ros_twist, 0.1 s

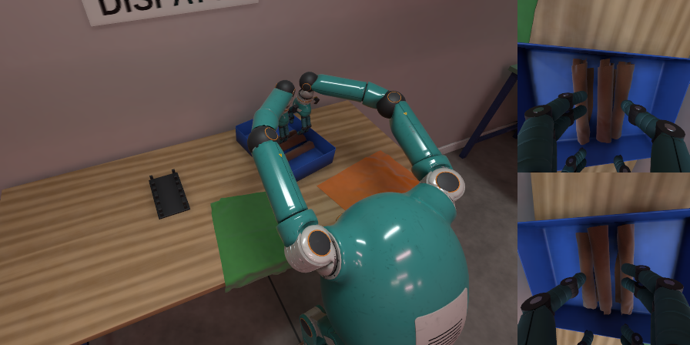R 659 -95 134, 17 1 -98, -97 -15 -17, 50, tips 0 -34 145, 12 33 147, -12 33 147. L 641 19 136, 16 2 -99, 97 16 16, 48, tips 0 33 146, 12 -31 146, -12 -32 147. Base. Camera -237 540 977, 62 -31 -72, -44 -90 1

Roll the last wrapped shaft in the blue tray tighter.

right_twist: {linear: {x: -0.043, y: 0.016, z: -0.063}, angular: {x: 0.03, y: -0.11, z: 0.03}}
right_gripper: {position: 0.049}
right_thumb: {thumb_x: 0.000, thumb_y: 0.000, thumb_z: 0.000}
right_index: {index_x: 0.000, index_y: 0.000, index_z: 0.000}
right_middle: {middle_x: 0.000, middle_y: 0.000, middle_z: 0.000}
left_twist: {linear: {x: -0.051, y: -0.018, z: -0.059}, angular: {x: 0.00, y: -0.05, z: 0.03}}
left_gripper: {position: 0.048}
left_thumb: {thumb_x: 0.000, thumb_y: 0.000, thumb_z: 0.000}
left_index: {index_x: 0.000, index_y: 0.000, index_z: 0.000}
left_middle: {middle_x: 0.000, middle_y: 0.000, middle_z: 0.000}
cmd_vel: {linear: {x: 0.000, y: 0.000}, angular: {z: 0.00}}
